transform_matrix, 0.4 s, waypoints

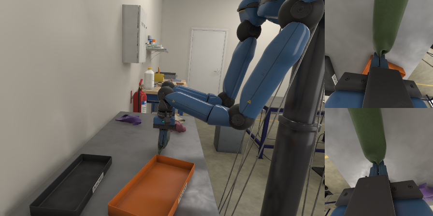R 467 -190 84, 0 0 -100, 100 -2 0, 7. L 469 11 83, 0 0 -100, -100 3 0, 6. Base. Camera 442 892 469, 4 -97 -24, -100 -6 5
right matrix: 0.024 1.000 0.004 0.467 1.000 -0.024 -0.001 -0.190 0.000 0.004 -1.000 0.084; gripper: 0.007
left matrix: -0.028 -1.000 0.005 0.469 -1.000 0.028 0.002 0.011 -0.002 -0.005 -1.000 0.083; gripper: 0.006
base: 0.000 0.000 0.000

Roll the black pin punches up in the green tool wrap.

right matrix: 0.024 1.000 0.001 0.438 1.000 -0.024 0.001 -0.190 0.001 0.001 -1.000 0.098; gripper: 0.004
left matrix: -0.027 -1.000 0.003 0.442 -1.000 0.027 0.001 0.012 -0.001 -0.003 -1.000 0.097; gripper: 0.005
